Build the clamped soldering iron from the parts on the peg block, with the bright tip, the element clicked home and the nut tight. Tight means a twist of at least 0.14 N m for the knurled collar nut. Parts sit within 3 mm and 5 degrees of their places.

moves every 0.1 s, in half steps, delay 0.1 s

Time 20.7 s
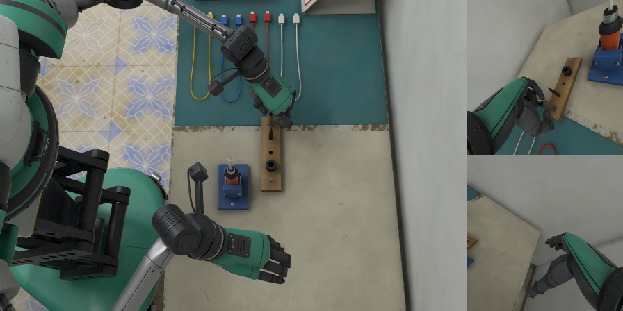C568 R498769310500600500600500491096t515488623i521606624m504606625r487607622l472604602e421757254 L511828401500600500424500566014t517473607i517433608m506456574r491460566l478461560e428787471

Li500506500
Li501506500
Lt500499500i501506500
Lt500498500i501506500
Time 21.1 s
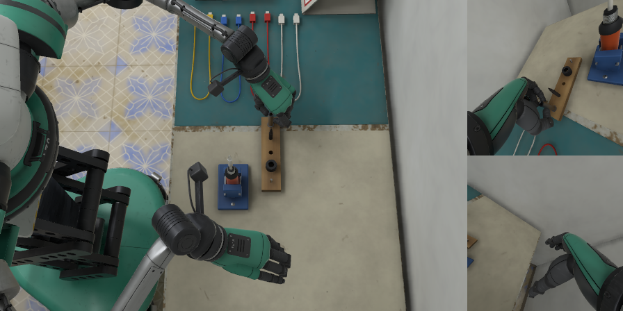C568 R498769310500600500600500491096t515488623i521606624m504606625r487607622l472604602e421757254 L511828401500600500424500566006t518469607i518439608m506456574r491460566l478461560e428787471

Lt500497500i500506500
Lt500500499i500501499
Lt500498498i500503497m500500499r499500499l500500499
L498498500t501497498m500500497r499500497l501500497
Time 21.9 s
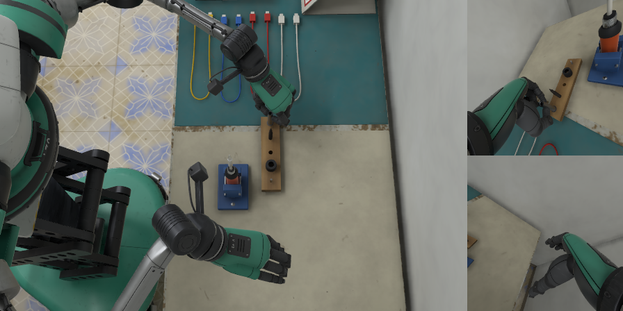C568 R498769310500600500600500491096t515488623i521606624m504606625r487607622l472604602e421757254 L511825401500600500424500566001t518466606i519444608m506456571r490460562l479461557e428787471

L498440500m500500497r500499497l500500498
L497420496
L489408480498506500500m500500497r500499498l501499498
L478406465498512500500
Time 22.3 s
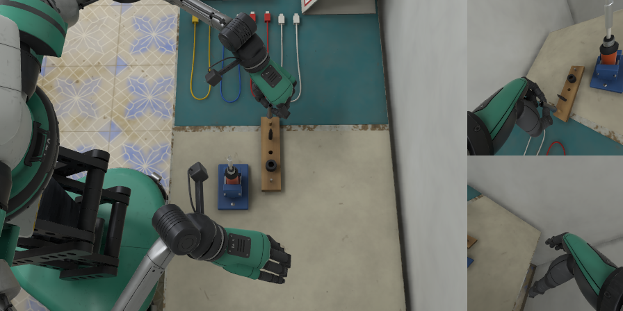C568 R498769310500600500600500491096t515488623i521606624m504606625r487607622l472604602e421757254 L511814401500600500424500565001t518466606i519444608m506456567r490459559l479460554e431783472

L469414447498518498500
L464422437498522498500m500499499r500499499l500499499
L461426432498526500500
L459426432498526500500
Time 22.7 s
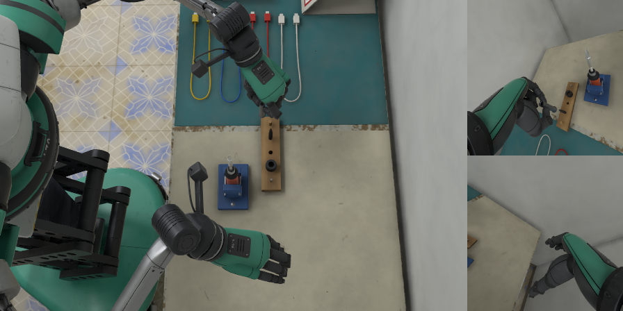C568 R498769310500600500600500491096t515488623i521606624m504606625r487607622l472604602e421757254 L506798393501600499431501572001t518466606i519444608m506456565r490459558l479459553e436779468

L457430428498526500500
L458438426498524500500
L458454426498518500500
L457470428498512500500
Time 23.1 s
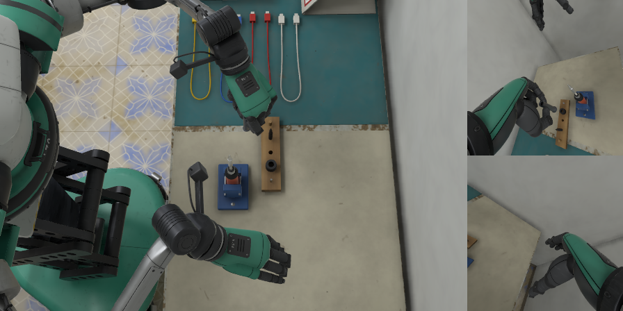C568 R498769310500600500600500491096t515488623i521606624m504606625r487607622l472604602e421757254 L497782377501600498447503585002t518466606i519444608m506455564r490458557l479459552e444776460

L464486439
L472498454
L485502476
hold
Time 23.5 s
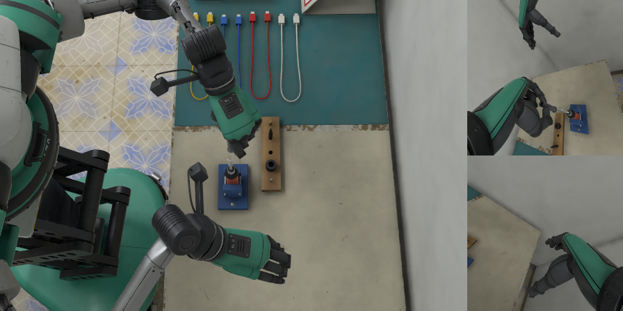C568 R498769309500600500600500491096t515488623i521606624m504606625r487607622l472604602e421757254 L490778365502600497451503587002t518466606i519444608m506455564r490458557l479459552e448775453

hold
hold
L500506500500500502500
L502514500499500504500
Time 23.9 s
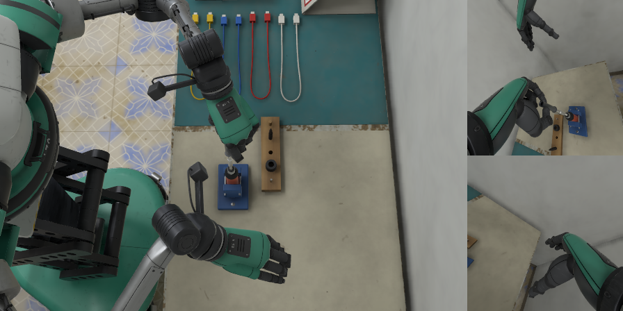C568 R498769310500600500600500491096t515488623i521606624m504606625r487607622l472604602e421757254 L489779363502600497451504587002t518466606i519444608m506455564r490458557l479459552e449775452

L502518500
L502514500
L500512500
L498516500
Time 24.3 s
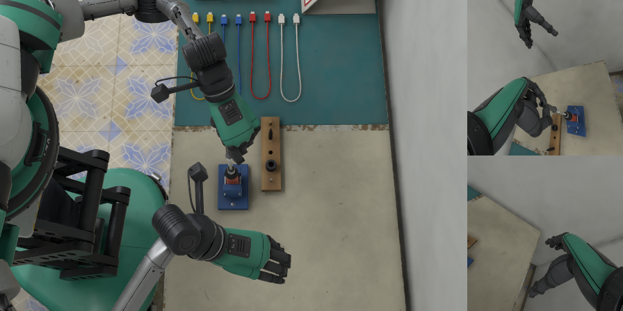C568 R498769310500600500600500491096t515488623i521606624m504606625r487607622l472604602e421757254 L489782363500600497451503587002t518466606i519444608m506455564r490458557l479459552e448776452

L498528500
L500540500e490510511
L502548500
L500550502
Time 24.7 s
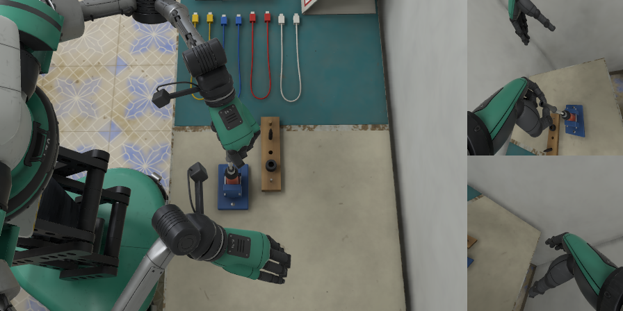C568 R498769309500600501600500491096t515488623i521606624m504606625r487607622l472604602e421758254 L489787363500600497451503587002t518466606i519444608m506455564r490458557l479459552e446779454

L500548500
L500546500
L500536500
L500522500
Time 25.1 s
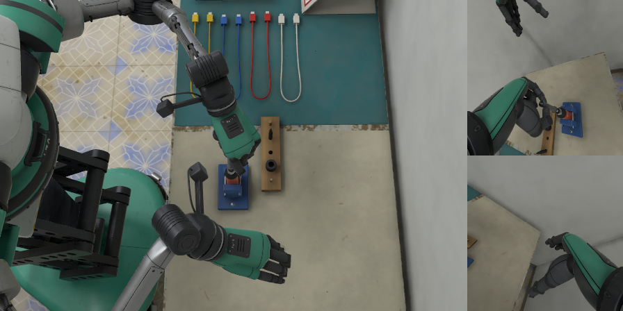C568 R498769310500600500600500491096t515488623i521606624m504606625r487607622l472604602e421758254 L489796363500600496451503587002t518466606i519444608m506455564r490458557l479459552e444783456

L498510500
hold
L500502500502500500500
hold
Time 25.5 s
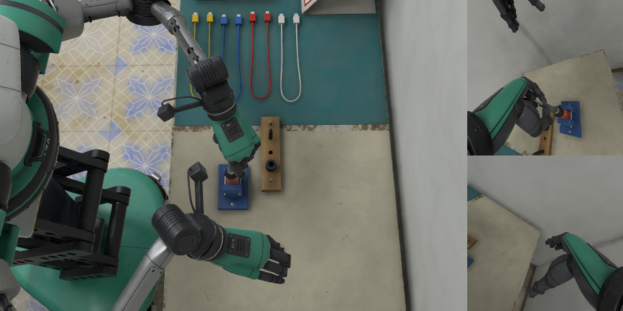C568 R498769310500600500600500491096t515488623i521606624m504606625r487607622l472604602e421757254 L489800363500600496451503587002t518466606i519444608m506455564r490458557l479459552e443784456

hold
hold
Lt500501503i500500503m500501504
Lt500512513i498484515m499501523r500500501
Lt499530518i500465518m498478551r500502503l501500501
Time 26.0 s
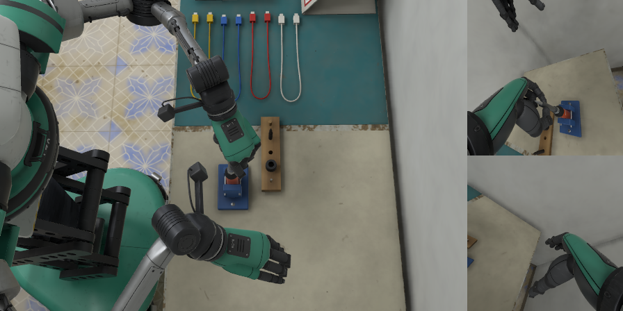C568 R498769310500600500600500491096t515488623i521606624m504606625r487607622l472604602e421758254 L489800363500600497451502587002t518467607i519444609m506456565r490458557l479459552e443784456

Lt497538513i502457510m499452554r500502506l501501504
Lt500531504i505472501m500439533r500500505l501503504
Lt499517498i506486497m502458509r500500503l500501505
Lt499507498i504495498m502480499r500500502l500501504
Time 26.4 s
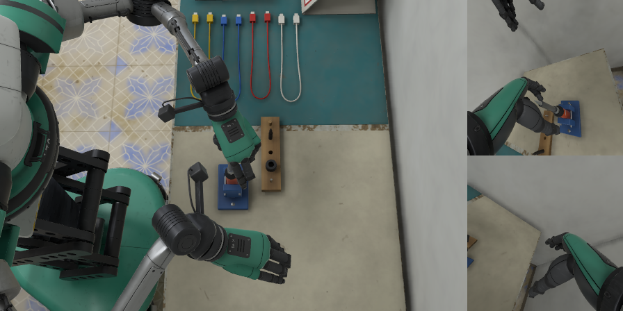C568 R498769310500600500600500491096t515488623i521606624m504606625r487607622l472604602e421758254 L489801363500600497451502587073t516501625i519403626m504424623r490460562l479460555e443784456

Lm501494499r500500502
Li500499500r500500502l500500501
L500498500t500493501i500507501m500504500
L505490505t500487501i500513501m500510500
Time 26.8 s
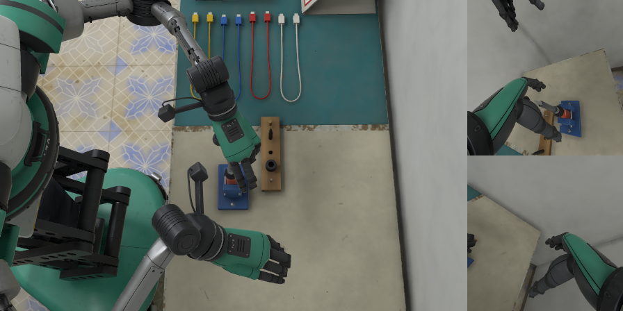C568 R498769310500600500600500491096t515488623i521606624m504606625r487607622l472604602e421758254 L489800363500600497451502587096t515512623i524394624m506394625r490460565l479461559e443784456

L513482508t500485501i500514501m500513500
L520478513t500487500i500512500m500513500
L526480516t500487500i500512500m500512500
L540488521500498500500t500487500i500511500m500512500
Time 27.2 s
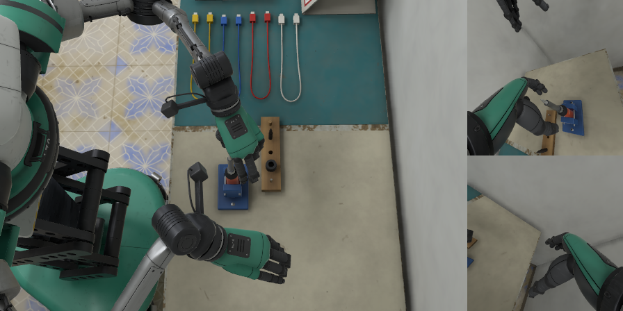C568 R498769310500600500600500491096t515488623i521606624m504606625r487607622l472604602e421758254 L491798364500600497451502587072t515496624i524411626m506407625r490460566l479461559e444782456

L551504527500496500500t500494500i500505500m500512500
L551530527502492500500t500497500i500505500m500505500
L543554524502490498500t500497500m500505500
L538568519502488498500t500499500i500502500m500501500
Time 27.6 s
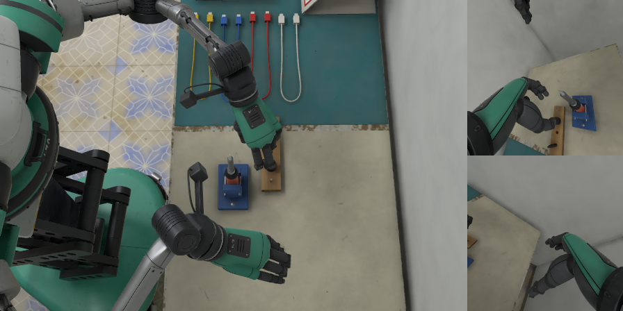C568 R498769310500600500600500491096t515488623i521606624m504606625r487607622l472604602e421758254 L501799369499600498449502586050t515485624i524421625m506421625r490460566l479461559e444782456

L536568519502488498500t500494499i500503499m500504499r500500498l500500498
L528556514502490500500t499500500i500501500m500500501r499500500l500500501
L521540511502492500500t500496500i500503500m500502500l500500499
L511522506t500501500i500499500m500500501r500500501l500500501
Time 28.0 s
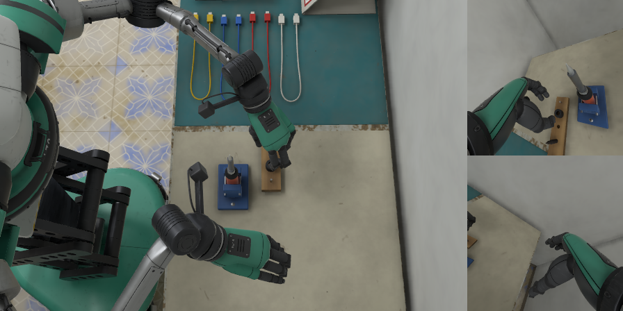C568 R498769310500600500600500491096t515488623i521606624m504606625r487607622l472604602e421758254 L508812373500600499442500582042t515481624i524425625m506424625r490460565l479461559e442785456

Lt500501500i500499500
L500500500500500498500
hold
L498502500
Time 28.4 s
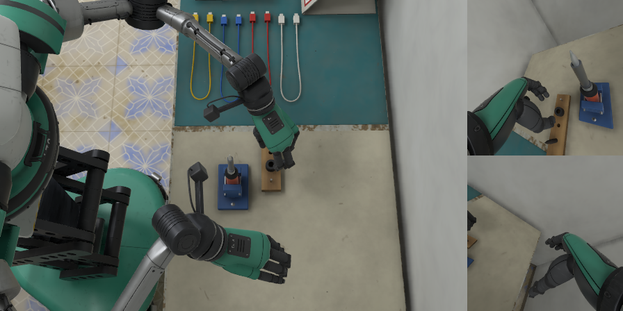C568 R498769310500600500600500491096t515488623i521606624m504606625r487607622l472604602e421758254 L509815374500600500441500581043t515482624i524424625m506424626r490460566l478461560e442786455

L498514500
L500528500
L500538502
L500542502
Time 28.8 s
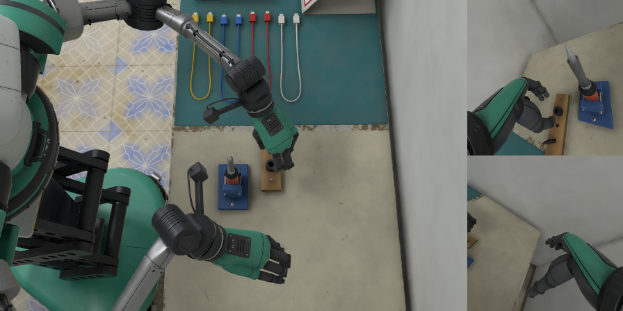C568 R498769310500600500600500491096t515488623i521606624m504606625r487607622l472604602e421758254 L509818374500600500441500581044t515483624i524424625m506424626r490460566l478461560e441787455

L500542502
L500542500
L500538500
L500534500
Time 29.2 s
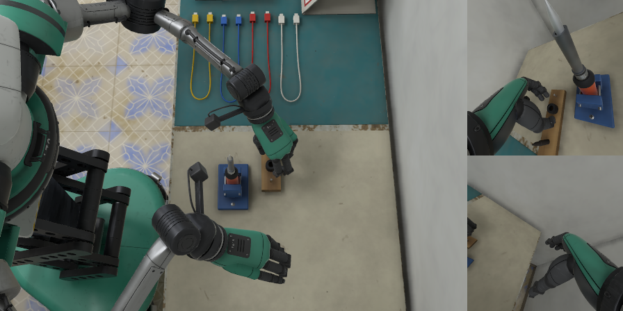C568 R498769310500600500600500491096t515488623i521606624m504606625r487607622l472604602e421758254 L509826374500600500441500581044t515483624i524424625m506424626r490460566l478461560e439790455

L500520500
hold
hold
hold
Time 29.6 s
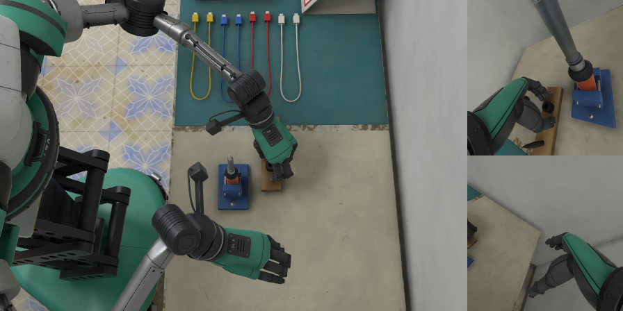C568 R498769310500600500600500491096t515488623i521606624m504606625r487607622l472604602e421758254 L509831374500600500441500581044t515483624i524424625m506424626r490460566l478461560e439792455

Lt500495500i500505500m500506499
hold
Li500505500m500506500
Lt500496500i500505500m500505500
Li500505500m500505500
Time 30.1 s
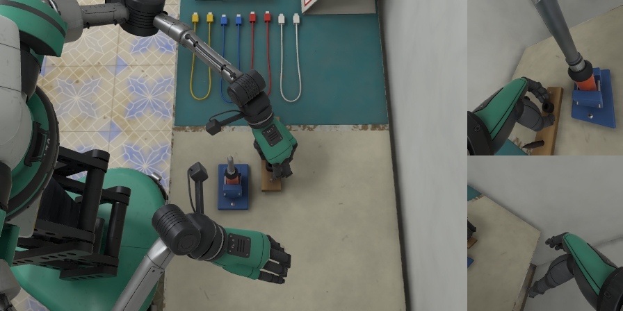C568 R498769310500600500600500491096t515488623i521606624m504606625r487607622l472604602e421758254 L509831374500600500441500581034t515478624i524429625m506430625r490460566l478461560e439792455

Lt500496500i500505500m500505500
Lt500496500i500505500m500505500
Lt500496500i500505500m500505500
Lt500496500i500505500m500505500
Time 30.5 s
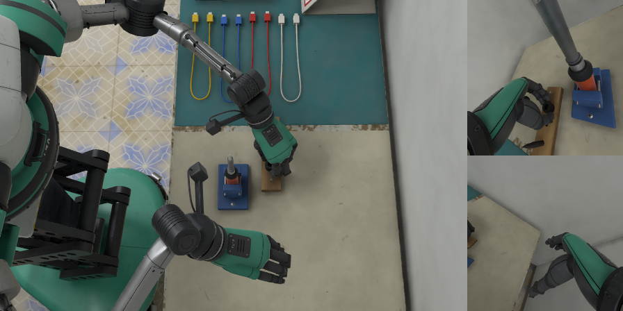C568 R498769310500600500600500491096t515488623i521606624m504606625r487607622l472604602e421758254 L509831374500600500441500581023t515474624i524436625m506436625r490460566l478461560e439792455

Lt500501500i500505500m500500499
Lt500497499i500501499m500502499
Lt500492498i499502499m500503498r500500499l500500499
Lt501489498m500504499r500500497l501500497
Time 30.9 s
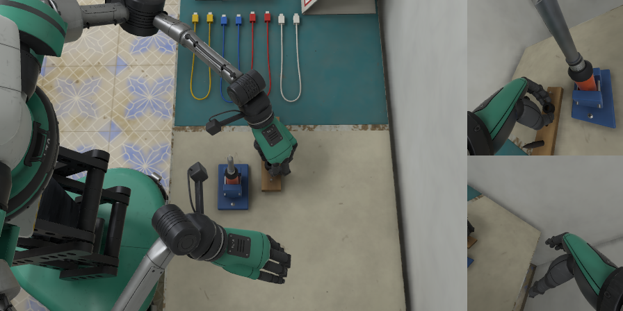C568 R498769310500600500600500491096t515488623i521606624m504606625r487607622l472604602e421758254 L509831374500600500441500581021t515475625i524439626m506438625r490460566l478461560e439792455

Lt501492498
L498492500t501492499i500504499m500505499r500500497l501499497
L498482500t501492498m500505498r500500497l501500498
L500472500l500500498
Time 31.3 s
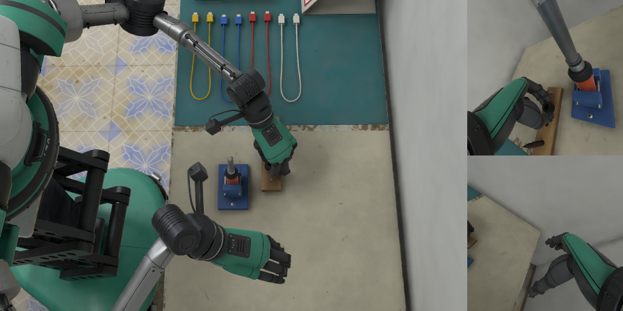C568 R498769310500600500600500491096t515488623i521606624m504606625r487607622l472604602e421758254 L509831374500600500441500581020t515472624i524438625m506438626r490460563l479461556e439792455

L500466500i499504499r500500497l500500498e508482503
L500454500t501491498l500500498
L498434500r500499497l500499498
L494416497l500499498
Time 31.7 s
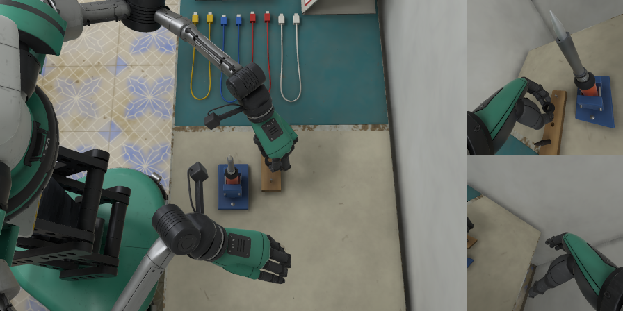C568 R498769310500600501600500491096t515488623i521606624m504606625r487607622l472604602e421757254 L509824374500600500441500581019t515472624i524438625m507438625r490460559l479460554e440789456

L489402494500502500500m499505498
L479398489500504500500t501490498r499499499l500499499
L470400484500506500500l500499499
L462402481500508502500i499505498m500506498r500499499
